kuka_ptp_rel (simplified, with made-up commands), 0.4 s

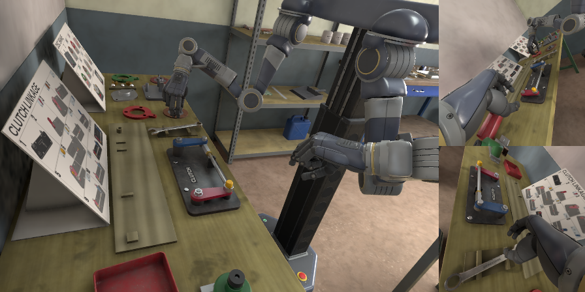R joints -16 33 43 92 17 -109 -72, 490 -194 99, -1 3 -100, 55 83 2, 30, tips 15 24 124, 24 69 125, 6 69 125, -10 40 66, -21 39 59. L joints 87 29 -35 102 94 -111 -60, 352 330 209, 26 -39 -88, -50 73 -47, 13, tips 15 -27 124, 16 -66 125, 6 -43 74, -10 -40 66, -21 -39 60. Torso joints 659. Base. Camera 741 694 527, -38 -77 -51, -92 36 15

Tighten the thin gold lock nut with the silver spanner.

R: PTP_REL {A1 13.82, A2 1.45, A3 -13.22, A4 -9.82, A5 8.00, A6 -5.23, A7 -12.28}
R: GRIP(29.5)
L: PTP_REL {A1 0.06, A2 -0.11, A3 -0.02, A4 0.03, A5 -0.06, A6 -0.03, A7 -0.09}
L: GRIP(12.7)
